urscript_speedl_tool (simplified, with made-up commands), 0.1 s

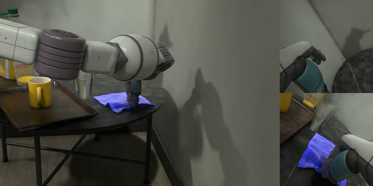R -5 567 1475, -5 99 10, -48 -11 87, 0, tips 20 50 154, 26 66 155, 5 63 155. L -423 145 1779, 10 99 10, -71 14 -69, 119, tips 21 14 152, 30 -130 154, 6 -130 154. Camera 1001, 1 34 94, 100 -4 0

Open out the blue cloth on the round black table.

right: speedl(in_tool([-0.025, -0.032, -0.010, -0.04, 0.03, -0.67]), a=5)
right: rq_move(255)
right: set_thumb([0.000, 0.000, 0.000])
right: set_index([0.000, 0.000, 0.000])
right: set_middle([0.000, 0.000, 0.000])
left: speedl(in_tool([-0.001, 0.000, 0.000, 0.00, 0.00, 0.00]), a=5)
left: rq_move(0)
left: set_thumb([0.000, 0.000, 0.000])
left: set_index([0.000, 0.000, 0.000])
left: set_middle([0.000, 0.000, 0.000])
